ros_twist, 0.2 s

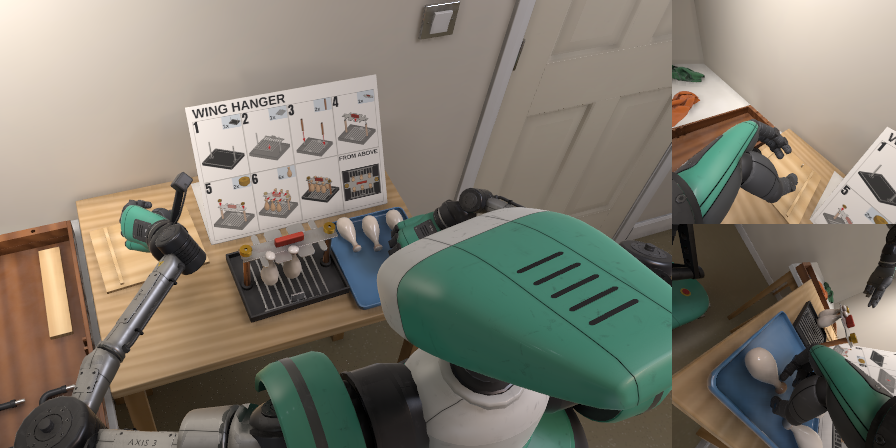R 490 -202 20, 34 4 -94, -12 99 0, 15, tips 15 26 124, 16 68 126, 6 44 74, -10 41 66, -21 39 59. L 596 282 215, 66 -38 -64, -50 -87 1, 29, tips 15 -24 124, 24 -69 125, 6 -69 125, -10 -40 66, -22 -40 60. Base. Camera -262 342 1166, 59 -29 -76, -36 -93 8

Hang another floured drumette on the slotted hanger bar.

right_twist: {linear: {x: 0.000, y: 0.000, z: 0.000}, angular: {x: 0.00, y: 0.00, z: 0.00}}
right_gripper: {position: 0.008}
right_thumb: {thumb_x: 0.000, thumb_y: 0.010, thumb_z: 0.000}
right_index: {index_x: 0.000, index_y: -0.014, index_z: -0.002}
right_middle: {middle_x: 0.000, middle_y: 0.000, middle_z: 0.000}
right_ring: {ring_x: 0.000, ring_y: 0.000, ring_z: 0.000}
right_little: {little_x: 0.000, little_y: 0.000, little_z: 0.000}
left_twist: {linear: {x: 0.000, y: 0.000, z: 0.000}, angular: {x: 0.00, y: 0.00, z: 0.00}}
left_gripper: {position: 0.029}
left_thumb: {thumb_x: 0.000, thumb_y: 0.000, thumb_z: 0.000}
left_index: {index_x: 0.000, index_y: 0.000, index_z: 0.000}
left_middle: {middle_x: 0.000, middle_y: 0.000, middle_z: 0.000}
left_ring: {ring_x: 0.000, ring_y: 0.000, ring_z: 0.000}
left_little: {little_x: 0.000, little_y: 0.000, little_z: 0.000}
cmd_vel: {linear: {x: 0.000, y: 0.000}, angular: {z: 0.00}}
